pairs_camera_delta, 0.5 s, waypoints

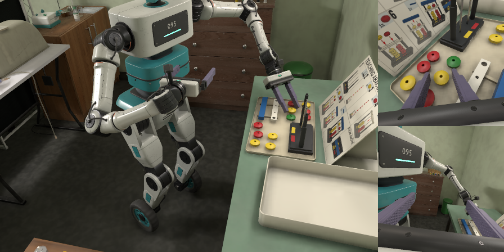R 21 -203 1201, 36 -50 79, 93 14 -33, 128. L 461 -83 1476, 36 91 -20, -90 29 -32, 54. Base. Camera 1645, -6 -81 -58

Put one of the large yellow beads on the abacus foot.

R: position x=+0 y=+0 z=+0 rotation rx=-0.1 ry=+0.1 rz=+0.1 | L: position x=+1 y=+3 z=-1 rotation rx=+0.0 ry=+0.0 rz=-0.2 grip=-25 | base forward=+0 left=+0 turn_left=+0.0
